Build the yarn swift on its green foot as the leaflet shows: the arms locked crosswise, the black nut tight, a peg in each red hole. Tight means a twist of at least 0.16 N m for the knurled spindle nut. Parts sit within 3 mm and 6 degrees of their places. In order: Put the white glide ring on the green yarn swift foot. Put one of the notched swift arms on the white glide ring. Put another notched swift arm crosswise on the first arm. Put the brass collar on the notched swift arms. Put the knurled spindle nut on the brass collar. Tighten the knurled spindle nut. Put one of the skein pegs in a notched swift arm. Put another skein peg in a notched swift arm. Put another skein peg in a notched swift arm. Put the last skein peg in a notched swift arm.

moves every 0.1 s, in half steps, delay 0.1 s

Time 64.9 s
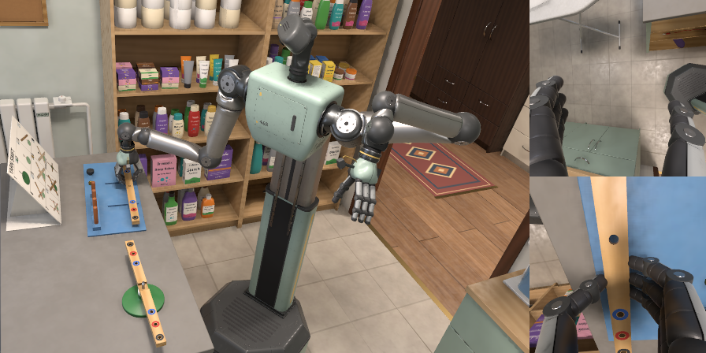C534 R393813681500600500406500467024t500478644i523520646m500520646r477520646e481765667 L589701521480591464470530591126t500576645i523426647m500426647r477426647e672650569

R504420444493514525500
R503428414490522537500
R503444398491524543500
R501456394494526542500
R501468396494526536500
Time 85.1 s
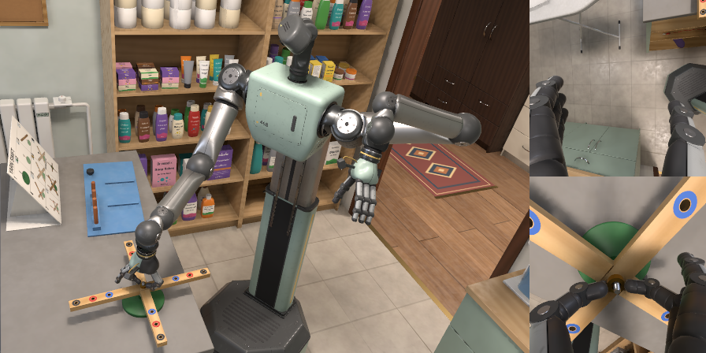C534 R442807526492600501406492534020t500479628i523582643m500517631r477590639e476741611 L589701520480591464470529591126t500576645i523426647m500426647r477426647e672650569

R500472502t500498501i500515490
R500470502i500510493r500507494
R500478504i500506495r500506494
Rr500504497
R500498504r500503498
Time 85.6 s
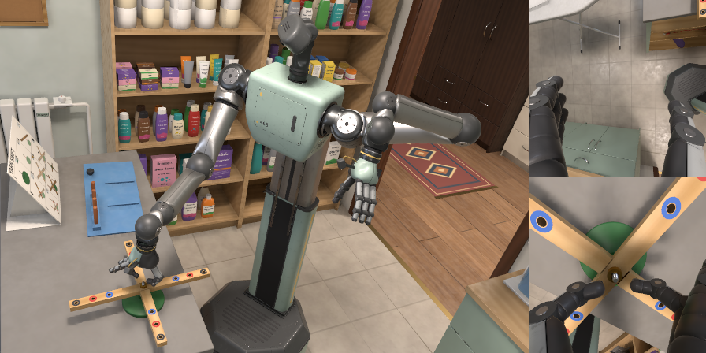C534 R442801526492600501406492534028t500476629i523601631m500522631r477598633e475742611 L589701520480591464470530591126t500576645i523426647m500426647r477426647e672650569

Rt500501500i500503497r500504496
hold
Rt500495506m500506506r500504496
Rt500481514m500522514r500504496
Rt500462517m500540516r500504496
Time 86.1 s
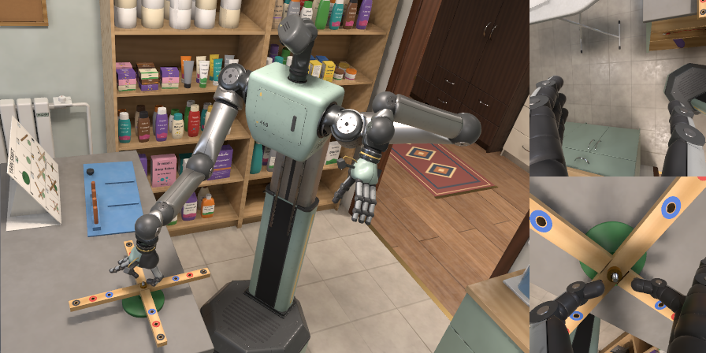C534 R442801526492600501406492534034t500474633i523600632m500526635r477599632e475742611 L589701520480591464470530591126t500576645i523426647m500426647r477426647e672650569

Rt500458511m500543509
Rt500469503
Rt500482498m500514498
Rt500490498r500504496
hold
